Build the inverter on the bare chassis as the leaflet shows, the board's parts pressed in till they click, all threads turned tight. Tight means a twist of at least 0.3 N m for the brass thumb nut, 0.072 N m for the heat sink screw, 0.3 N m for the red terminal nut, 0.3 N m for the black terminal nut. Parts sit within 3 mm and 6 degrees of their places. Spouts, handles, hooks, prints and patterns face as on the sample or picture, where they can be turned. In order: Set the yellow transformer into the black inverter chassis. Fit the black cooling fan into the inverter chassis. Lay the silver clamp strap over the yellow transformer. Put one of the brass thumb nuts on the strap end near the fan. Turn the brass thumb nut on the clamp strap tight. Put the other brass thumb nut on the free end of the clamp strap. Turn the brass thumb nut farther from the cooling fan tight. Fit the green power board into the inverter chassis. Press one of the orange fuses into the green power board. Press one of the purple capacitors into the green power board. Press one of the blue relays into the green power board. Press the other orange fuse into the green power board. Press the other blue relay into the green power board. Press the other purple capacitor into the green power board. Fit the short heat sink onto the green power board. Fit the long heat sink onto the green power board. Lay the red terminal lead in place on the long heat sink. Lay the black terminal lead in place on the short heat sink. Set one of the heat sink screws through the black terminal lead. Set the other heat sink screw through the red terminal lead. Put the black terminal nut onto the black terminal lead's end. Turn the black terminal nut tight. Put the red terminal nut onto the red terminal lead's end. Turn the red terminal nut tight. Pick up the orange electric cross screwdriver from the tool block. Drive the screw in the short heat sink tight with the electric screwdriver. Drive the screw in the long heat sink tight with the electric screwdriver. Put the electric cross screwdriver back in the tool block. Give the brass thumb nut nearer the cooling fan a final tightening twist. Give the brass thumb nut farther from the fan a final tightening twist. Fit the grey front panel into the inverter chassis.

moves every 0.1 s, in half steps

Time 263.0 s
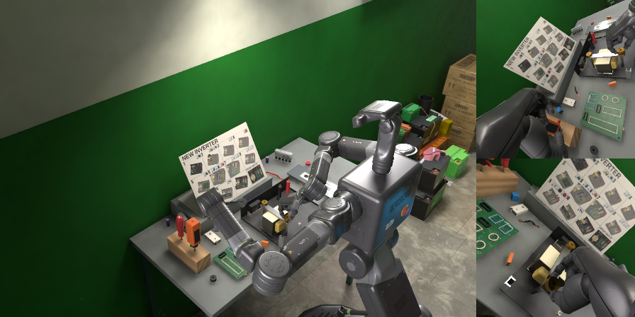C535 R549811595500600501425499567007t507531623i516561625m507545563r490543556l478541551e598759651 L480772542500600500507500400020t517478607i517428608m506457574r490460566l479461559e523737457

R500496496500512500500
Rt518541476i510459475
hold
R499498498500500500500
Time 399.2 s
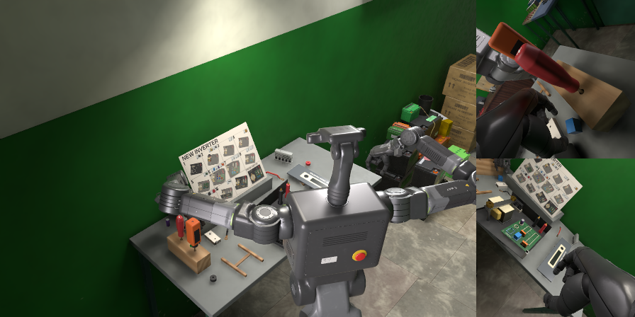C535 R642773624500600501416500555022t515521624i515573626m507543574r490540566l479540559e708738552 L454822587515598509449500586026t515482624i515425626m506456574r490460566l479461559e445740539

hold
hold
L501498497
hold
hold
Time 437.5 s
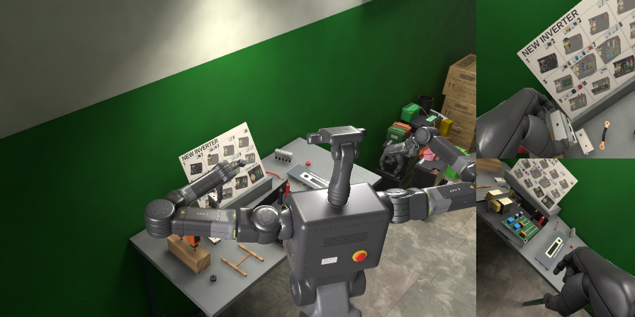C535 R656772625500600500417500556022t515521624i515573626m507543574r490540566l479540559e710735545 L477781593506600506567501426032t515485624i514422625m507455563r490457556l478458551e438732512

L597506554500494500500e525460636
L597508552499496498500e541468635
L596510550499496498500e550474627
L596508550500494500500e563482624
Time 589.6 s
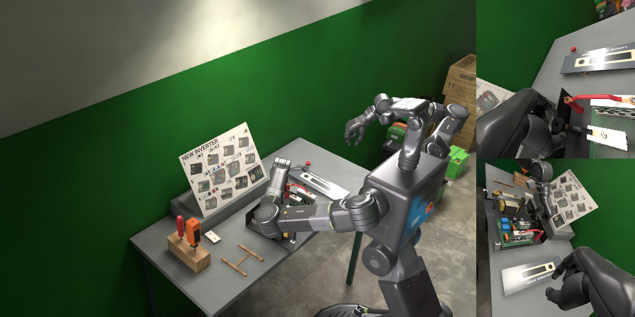C535 R628772676500600500400500500007t515531624i515562625m506543574r490540566l479539560e728733664 L547813646500600500504500400017t516475624i515430626m507457572r490460562l479461557e528772546

L497498499500474500500m500500502r500500502l500500502
L499498498500492500500m500500502r500500502
Li500500499l500500501
Lr500500502
Lt499497500i500505500r500500502
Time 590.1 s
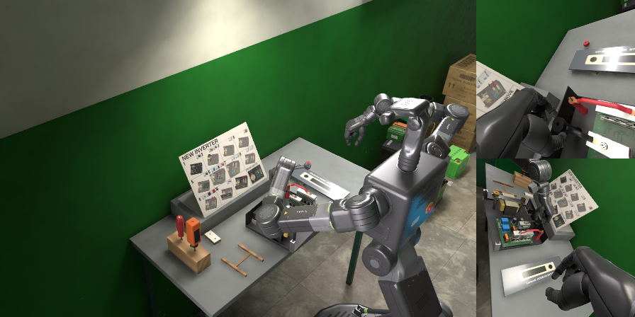C535 R628772676500600500400500500007t515531624i515562625m506543574r490540566l479539560e728733664 L546813646500600500516500401017t516475624i515431625m507457574r490460564l478461559e529773546

Lt500496500i500503500
Li500504500
Lt500496500i500501500
L501498497500502500500t500497499i500504499
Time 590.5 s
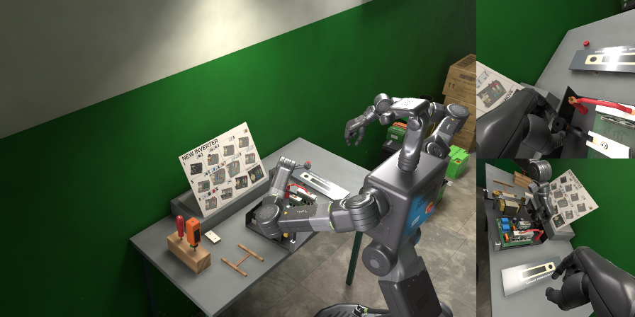C535 R628772676500600500400500500007t515531624i515562625m506543574r490540566l479539560e728733664 L546813646500600500515500401012t515472624i515433625m507457574r490460566l478461559e529773546

L501498497500504500500t500492498i501509498m500500497r500500498l501499498
L501500497500510500500t501490497i502511497r500500497
L499498498500526500500t501491498m500500497l501499497
L501498497500544500500t501495499i501506499m500500497r500500497
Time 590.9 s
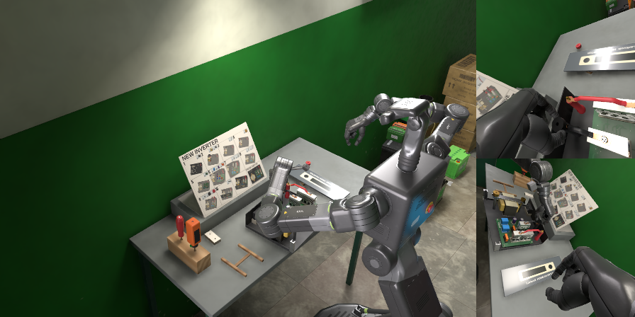C535 R628772676500600500400500500007t515531624i515562625m506543574r490540566l479539560e728733664 L547813646500600500501500400010t516471624i516435625m507457571r491460563l479460556e528772546

L501498497500566500500t500495499m500500497r500500497l500500498
L498498497500580500500m500500497l500500498
L498498497500586500500t500494499i501508498m500500497r499500497l500500498
L499500498502588499500t499492498i501510497m500500497l500499498
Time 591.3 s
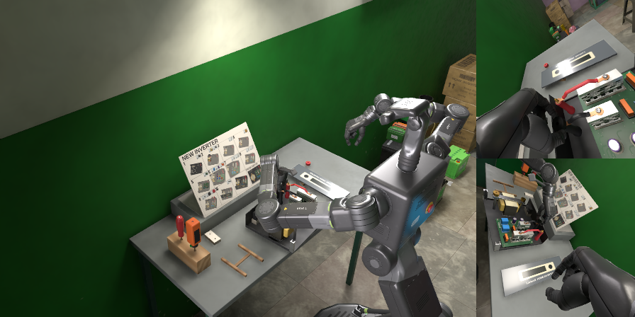C535 R629772676500600500400500500007t515531624i515562625m506543574r490540566l479539560e728733664 L546813646500600499453499412010t516471624i515435625m507457567r490460560l479460554e528769549

L501498497502590499500m500500497r500499497l500499498
L501498497500590500500r500499498l500499498
L501500497500590500500m500499498r500499498l500499498
L500498496502584499500t499496499i501506499r500499499
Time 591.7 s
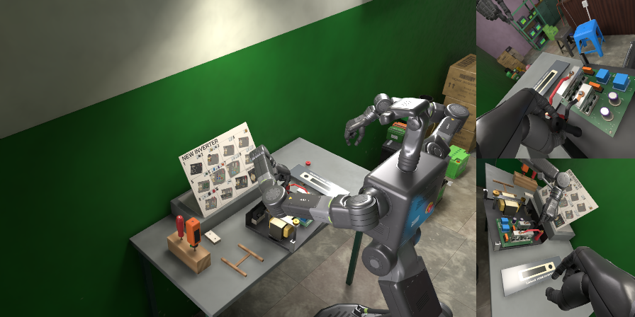C535 R628772676500600500400500500007t515531624i515562625m506543574r490540566l479539560e728733664 L547813646500600500406500467010t516471624i515435625m507456564r490459557l478458551e535765565

L500498496500566500500t499495499i501507499r500498499
L500498496501546502500i501506499
L500498496501524502500t500495499m500500501r500499500l501500501
Li501506498
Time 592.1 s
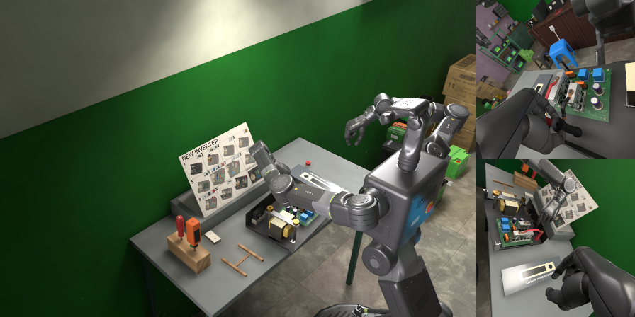C535 R629772676500600500400500500007t515531624i515562625m506543574r490540566l479539560e728733664 L547813646500600500400500495011t515471624i515435625m507456564r490457556l478458551e542761575

hold
hold
Lt500497499i501504499
L498498497500496500500t500499500i500501500
L498498497500488500500t500501500i500499500
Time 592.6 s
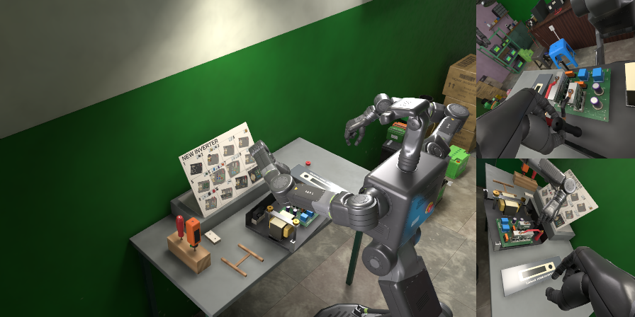C535 R628772676500600500400500500007t515531624i515562625m506543574r490540566l479539560e728733664 L547813646500600500400500494011t515471624i515434625m507456564r490457557l479458552e542761575

L500498496500476500500t500502500i500499500
L498500497500444500500t500503500i500498500
L499500498500412500500t500503500i500498500e445534407
L500498496500400500500i500498500
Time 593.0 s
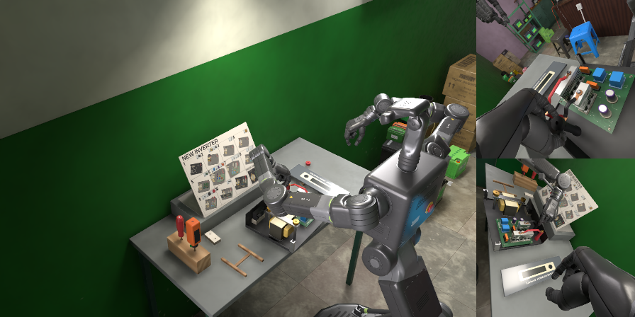C535 R628773676500600500400500500007t515531624i515562625m506543574r490540566l479539560e728733664 L546813646500600499410499456016t515474624i515431626m507456564r490457557l479458552e535766563

L501496494502398499500
L503496498503402501500
L504498500502408499500e492528450
L504498500502408499500t500501500m500500501r500501501l500501501e517560470
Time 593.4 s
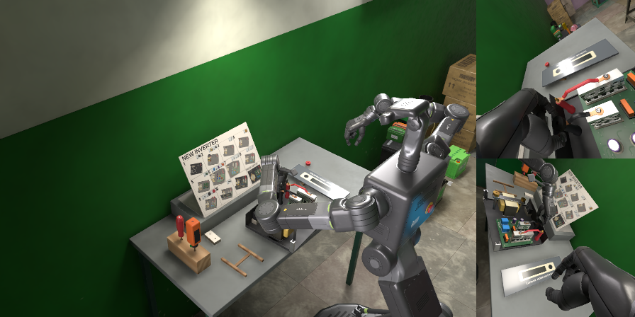C535 R628772675500600500400500500007t515531624i515562625m506543574r490540566l479539560e728733664 L546813646500600499462499408017t515475624i515430625m507456564r490457557l479458552e529771548

L501498497500402500500m500501505r500502503l500502504e532568487
L498498497500408500500m500500506r500501503l500501503
L496496498500428500500m499500506r500501507l500501503
L497498499500452500500m499500502
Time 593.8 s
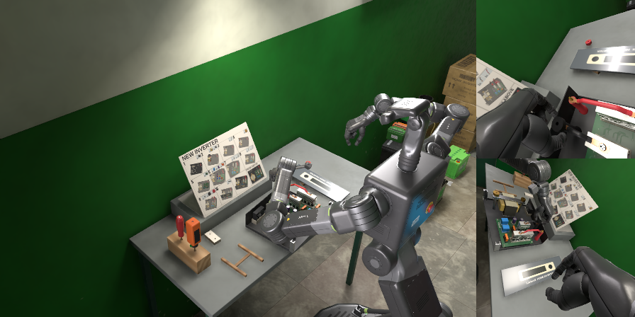C535 R629772676500600500400500500007t515531624i515562625m506543574r490540566l479539560e728733664 L547813646500600500519500402017t515476624i515430625m507456569r490459560l478460555e534781547

Lm500500502r500501505l500500502
Lm500500502l500500502
L500500496500500500500
Lm500500502l500500502
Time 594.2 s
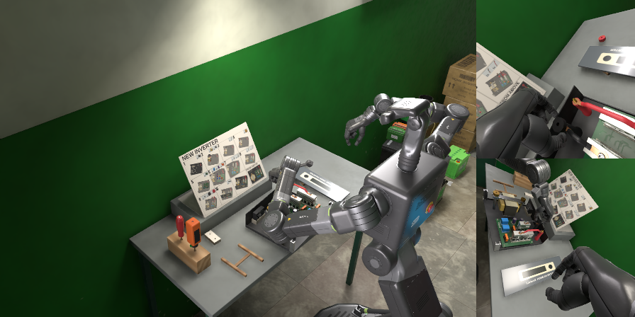C535 R628772676500600500400500500007t515531624i515562625m506543574r490540566l479539560e728733664 L546813646500600500533500406017t515476624i515430625m506456572r490460566l478460557e535782548

Lm500500502l501501502
Lt500496500i500505500
hold
Li500506500
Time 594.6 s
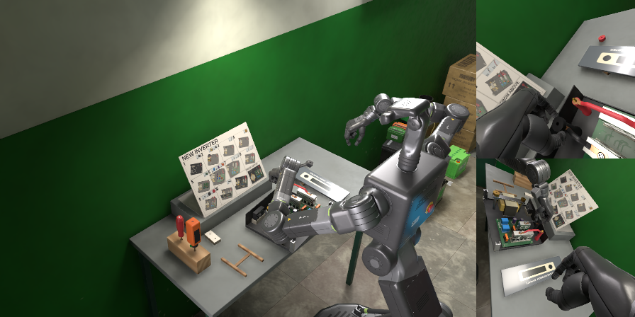C535 R628772676500600500400500500007t515531624i515562625m506543574r490540566l479539560e728733664 L546813646500600500533500406013t515473624i515433626m506457574r490460566l479461560e535782548

L501498497500502500500t500497501i500501500
Lt501498500i501505499
L499498498500504500500t501492498i501510497m500500498r500500498l500499498
L499498498500514500500t501487496i502516495m500500497r500500497l500500497
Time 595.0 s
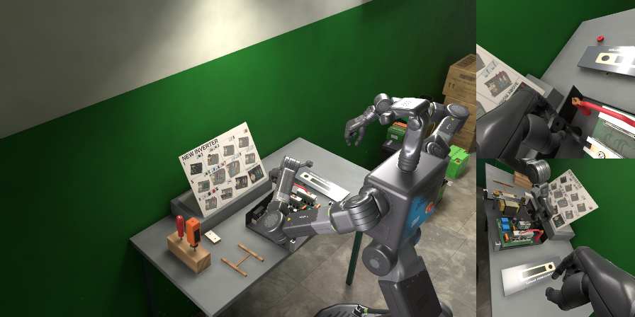C535 R628772676500600500400500500007t515531624i515562625m506543574r490540566l479539560e728733664 L546813646500600500530500405011t515472624i515435625m506456573r491460565l479461558e535782548

L501498497500530500500t501486495i502516495m500500497
L501498497500554500500t502485495i503516495m500500497r500500497l501500497
L501498497500578500500t501486496m500500497r500500497
L500498496500590500500m500500497l501499498
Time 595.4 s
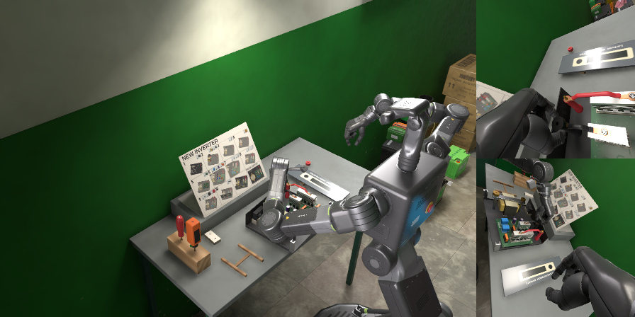C535 R628772676500600500400500500007t515531624i515562625m506543574r490540566l479539560e728733664 L546813646500600499485499401010t516470624i516435625m507456569r491460561l479461555e532778546

L501498497502594499500m500500497r499500497l500500498
L501498497502596499500
L500498496500600500500m500500497r500499497l500500498
L500498496500602500500
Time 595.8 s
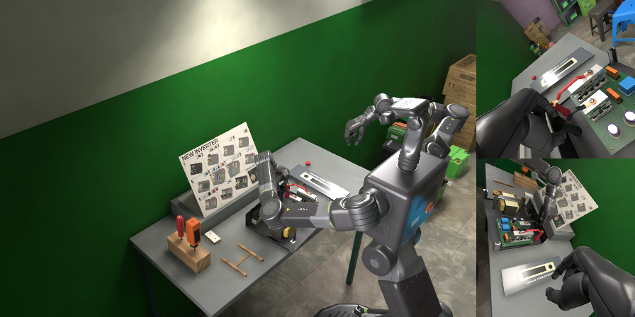C535 R629772676500600500400500500007t515531624i515562625m506543574r490540566l479539560e728733664 L546813646500600499424499435009t516470624i516435625m507456566r490460558l479460553e533773555

L500498496500602500500i502517495m500500497r500499498l500499498
L500498496500594500500
L500496496500576500500
L500496496500550500500m500499499r499499499l500499499
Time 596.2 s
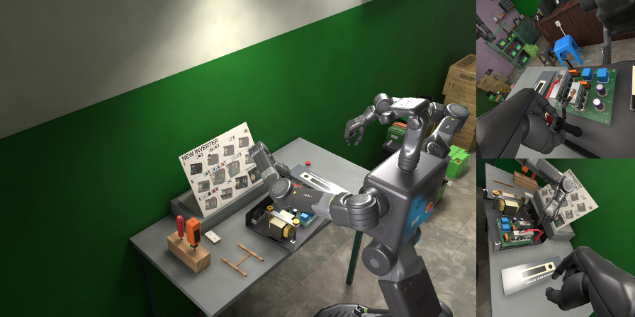C535 R629773676500600500400500500007t515531624i515562625m506543574r490540566l479539560e728733664 L547813646501600500400501491010t516470624i515436625m507456564r490459557l479459551e542764574

L498498494500524500500
hold
Lt500486496r500498499
hold
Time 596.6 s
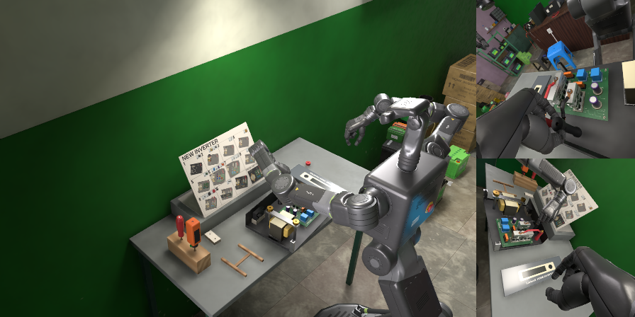C535 R628772676500600500400500500007t515531624i515562625m506543574r490540566l479539560e728733664 L547813646501600500400501498010t515470624i515435625m507455563r490457556l478459551e545762577

L500498496501498502500t500492498i501510497r500499500
Lt500499500i500502500r500501500
L498498497500494500500t501501500i500499500
L499498498500486500500t501501500i500499500r500501500
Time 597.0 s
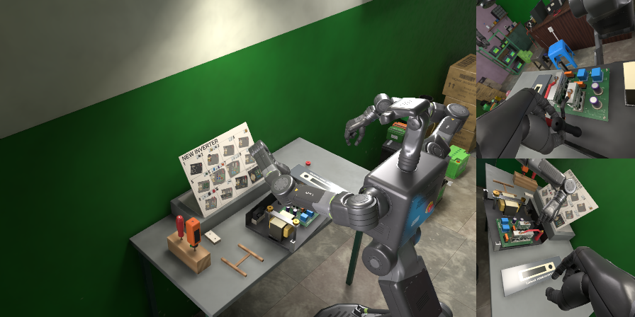C535 R628772675500600500400500500007t515531624i515562625m506543574r490540566l479539560e728733664 L547813646501600500400501495012t515472624i515433626m507455563r490458556l478459551e544762576

L501498497500468500500t500502500i500499500
L498498497501438502500t500503500i500498500
L498498497501414502500t500503500i500497500e450546411
L500498496500406500500
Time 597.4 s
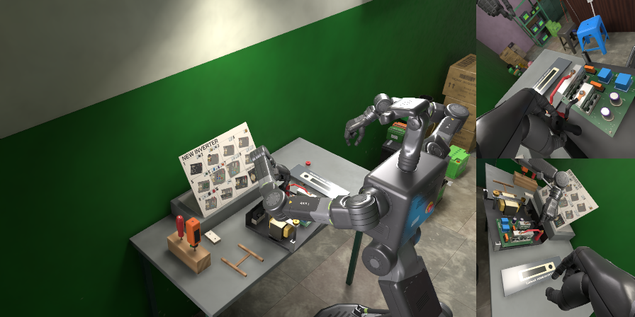C535 R628773676500600500400500500007t515531624i515562625m506543574r490540566l479539560e728733664 L546813646499600499410499456016t515475624i515431626m507455563r490458556l478459551e536769563

L502498496502404499500
L503498498502404499500m500501505r500501502l501502502
L503498498502404499500m500502507r500501506l500502505
L502498499502404499500m500502508r500501505l500501504
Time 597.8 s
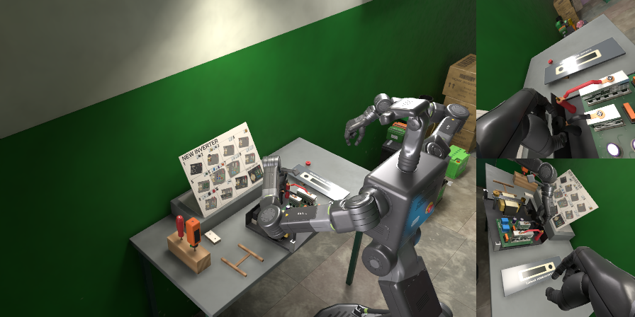C535 R628772675500600500400500500007t515531624i515562625m506543574r490540566l479539560e728733664 L546813646499600499461499408017t515475624i515430626m507457567r490459558l478460553e531776548

L502498499502412499500m500500503l500500506
L501498497502428499500m500500502r500499504l501500504
L499496498500450500500t500501500m500500502l501500504
L499498498500476500500r500500502
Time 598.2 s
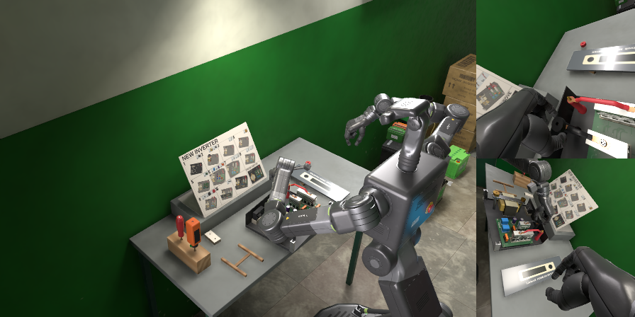C535 R629772676500600500400500500007t515531624i515562625m506543574r490540566l479539560e728733664 L547813646500600500514500401017t515476624i515430626m507458572r490459564l479461559e532779546

L499498498m500500502r500500502
Lm499499502r500501501
Lr500501501
Lt500496500i500506499
Li500507499r500500501
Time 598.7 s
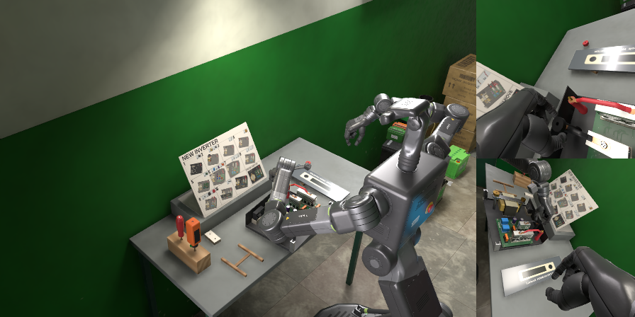C535 R628772675500600500400500500007t515531624i515562625m506543574r490540566l479539560e728733664 L547813646500600500515500401015t515475624i515432625m506457574r490460566l479461560e532779546

L501498497500502500500i500506500
Lt500496500i500499500
L501498497500502500500i500499500
L499498498500504500500i501506499
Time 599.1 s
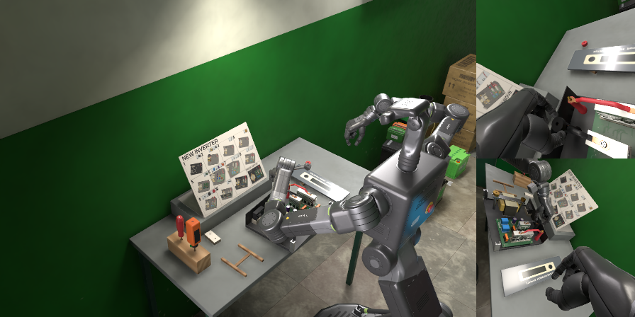C535 R628772675500600500400500500007t515531624i515562625m506543574r490540566l479539560e728733664 L547813646500600500513500401012t514472624i515433626m506457574r490460566l479460560e532779546

L499498498500510500500t501492498i501512497m500500497r500500497l500500498
L499498498500526500500t502490497i502513497
L501498497500548500500t501489497i501513497m500500497r500500497l501500497
L500498496500568500500i502512497m500500497r500500497
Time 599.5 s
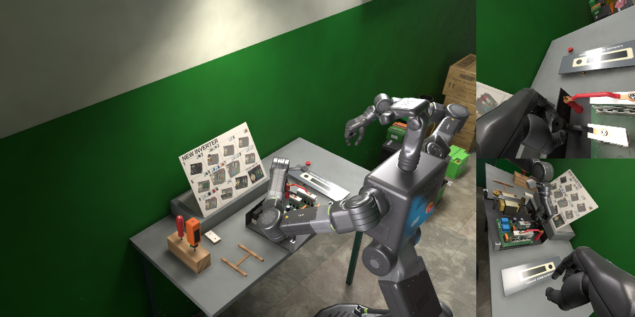C535 R628772676500600500400500500007t515531624i515562625m506543574r490540566l479539560e728733664 L547813646499600500494499400010t516471624i515436625m506457571r490460563l479460557e531777546

L500498496499582498500m500500497r500500497l501500498
L498498497502588499500i502513496m500500497r500500497l500500498
L501498497502588499500t499488497i502515496m500500497r500500497l500500498
L500498496500590500500t499486496i502516495m500500497l500500498
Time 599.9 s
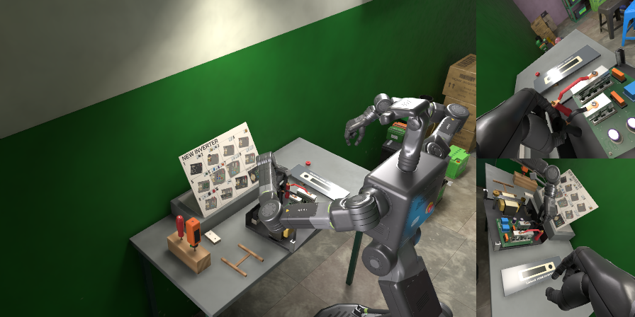C535 R629772676500600500400500500007t515531624i515562625m506543574r490540566l479539560e728733664 L547813646500600500437500422010t516471624i515436626m506456567r490460560l479460555e532773553

L500498496500590500500i503516495m500500497r500499497l500499498
L499500498500590500500t500486496m500500497l500499498
L499498498500582500500m500499498l500499498
L500498496500564500500
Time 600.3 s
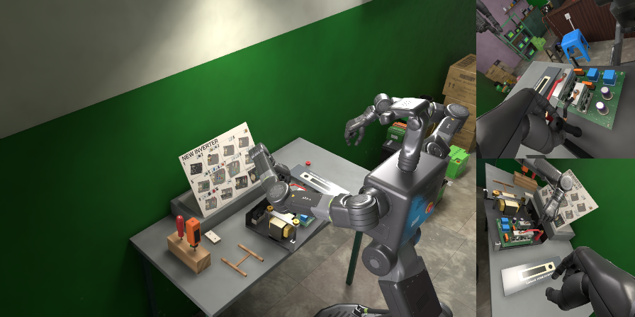C535 R628772676500600500400500500007t515531624i515562625m506543574r490540566l479539560e728733664 L547813646501600500402501482010t515471624i516436626m506456564r491459557l479459552e540766570

L500498496501542502500m500499499r499499499l500499499
L500498496501522502500
hold
Lr500498499
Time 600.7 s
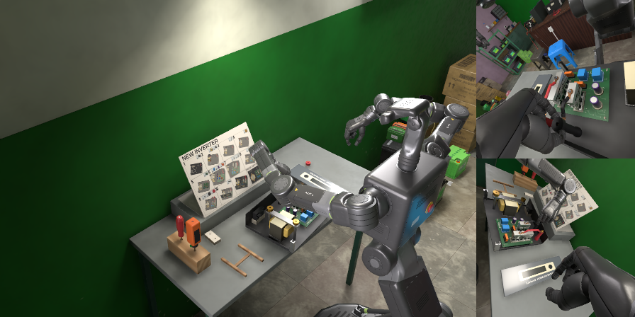C535 R628772676500600500400500500007t515531624i515562625m506543574r490540566l479539560e728733664 L547813646500600500400500496010t515471624i516436626m506455563r490458556l478458551e544762576

hold
Lt500491498i501510497r500499500
L498498497500498500500t500499500i500502500r500501500
L498498497500494500500t500501500i500499500
L498498497500486500500t500501500i500499500r500501500
